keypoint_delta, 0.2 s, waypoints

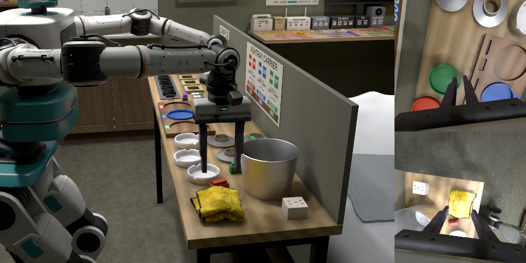R 55 478 995, 0 100 0, -99 0 -15, 70. L 73 569 1659, 0 100 0, -84 0 -55, 19. Base. Camera 606, 0 36 93, 100 0 0

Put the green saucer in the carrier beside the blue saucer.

R500500500500500500500500500 L501513500501500500501500500 B500500500
